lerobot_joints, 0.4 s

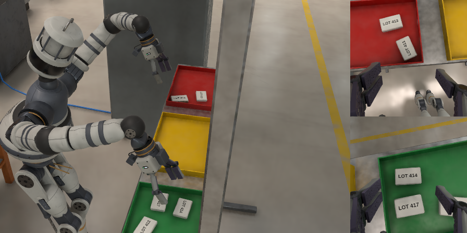R joints 143 40 62 49 -73 -79 16, 583 -408 1085, 49 -6 -87, -19 -98 -4, 95. L joints 155 39 74 91 -68 -90 45, 446 187 1121, 40 -3 -91, -8 -100 0, 95. Torso joints 420. Camera 706 -1255 1972, -11 80 -59, 99 16 4
{"right_j1.pos": 142.8, "right_j2.pos": 40.1, "right_j3.pos": 61.8, "right_j4.pos": 48.7, "right_j5.pos": -73.4, "right_j6.pos": -78.9, "right_j7.pos": 16.3, "right_grip.pos": 79, "left_j1.pos": 154.8, "left_j2.pos": 38.6, "left_j3.pos": 74.2, "left_j4.pos": 90.7, "left_j5.pos": -68.1, "left_j6.pos": -90.1, "left_j7.pos": 45.1, "left_grip.pos": 80, "t1.pos": 419.6}

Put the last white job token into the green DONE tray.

{"right_j1.pos": 158.6, "right_j2.pos": 48.9, "right_j3.pos": 55.9, "right_j4.pos": 72.6, "right_j5.pos": -75.8, "right_j6.pos": -88.7, "right_j7.pos": 35.6, "right_grip.pos": 79, "left_j1.pos": 154.8, "left_j2.pos": 38.6, "left_j3.pos": 74.2, "left_j4.pos": 90.9, "left_j5.pos": -68.1, "left_j6.pos": -90.0, "left_j7.pos": 45.2, "left_grip.pos": 80, "t1.pos": 419.3}
